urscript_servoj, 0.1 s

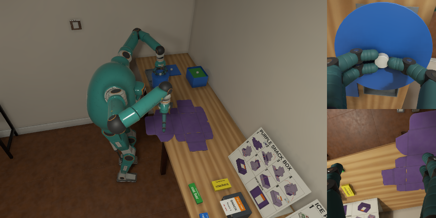R joints 107 108 -69 120 120 -105 -50, 301 -377 302, 0 0 -100, 0 100 0, 126, tips 0 -75 146, 12 74 147, -12 74 147. L joints 68 95 -52 135 96 -85 71, 325 311 133, 6 3 -100, -97 -22 -6, 13, tips 0 17 130, 12 -13 132, -12 -12 131. Torso joints 480. Base. Camera 202 -1259 1241, 8 72 -69, 100 -6 5
servoj([1.8669, 1.8907, -1.2055, 2.0880, 2.0916, -1.8316, -0.8780]) # right
rq_move(0) # right
set_thumb([0.000, -0.075, 0.146]) # right
set_index([0.012, 0.074, 0.147]) # right
set_middle([-0.012, 0.074, 0.147]) # right
servoj([1.1786, 1.6598, -0.9022, 2.3559, 1.6826, -1.4887, 1.2389]) # left
rq_move(229) # left
set_thumb([0.000, 0.017, 0.130]) # left
set_index([0.012, -0.013, 0.132]) # left
set_middle([-0.012, -0.012, 0.131]) # left
set_torso([0.480])
set_base([0.000, 0.000, 0.0000])

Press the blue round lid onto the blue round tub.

servoj([1.8664, 1.8913, -1.2061, 2.0880, 2.0912, -1.8312, -0.8793]) # right
servoj([1.1556, 1.6451, -0.9157, 2.3614, 1.6452, -1.4714, 1.2518]) # left
rq_move(255) # left
set_thumb([0.000, 0.003, 0.122]) # left
set_index([0.012, 0.001, 0.122]) # left
set_middle([-0.012, 0.000, 0.123]) # left
set_base([0.000, 0.000, -0.0001])
